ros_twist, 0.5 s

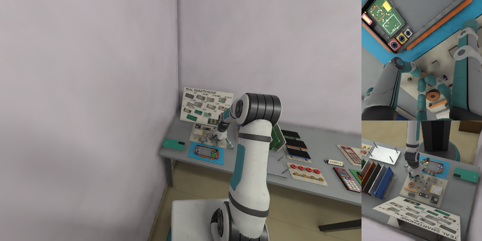R 582 -118 10, 0 0 -100, 96 -29 0, 13, tips 0 -14 132, 108 -35 133, 8 11 133, -8 12 133, -113 -37 129. Base. Camera 26 183 780, 73 -2 -69, -3 -100 0

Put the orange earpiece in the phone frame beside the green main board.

twist: {linear: {x: -0.001, y: 0.001, z: -0.003}, angular: {x: 0.00, y: 0.00, z: 0.00}}
gripper: {position: 0.000}
thumb: {thumb_x: 0.000, thumb_y: 0.009, thumb_z: 0.000}
index: {index_x: 0.000, index_y: 0.000, index_z: 0.000}
middle: {middle_x: -0.006, middle_y: -0.010, middle_z: 0.000}
ring: {ring_x: 0.006, ring_y: -0.010, ring_z: 0.000}
little: {little_x: 0.000, little_y: 0.000, little_z: 0.000}
cmd_vel: {linear: {x: 0.000, y: 0.000}, angular: {z: 0.000}}
